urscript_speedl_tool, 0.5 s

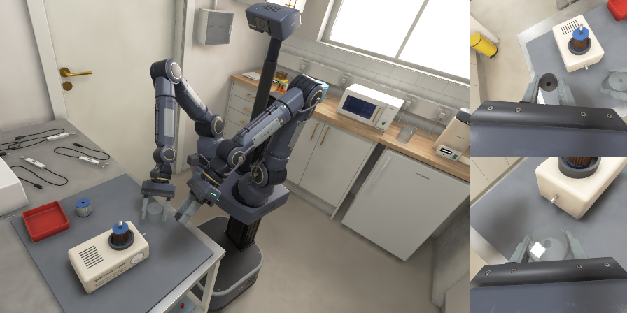R -156 707 600, 1 70 -71, -100 0 -2, 58. L -50 551 485, -50 71 -50, -42 30 85, 31. Base. Camera 755, 10 55 83, 98 -18 0

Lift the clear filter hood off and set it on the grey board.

speedl(in_tool([-0.011, 0.000, 0.009, 0.00, 0.00, 0.00]), a=5) # right
rq_move(132) # right
speedl(in_tool([0.000, 0.000, 0.000, 0.00, 0.00, 0.00]), a=5) # left
rq_move(255) # left
set_base([0.000, 0.000, 0.000])
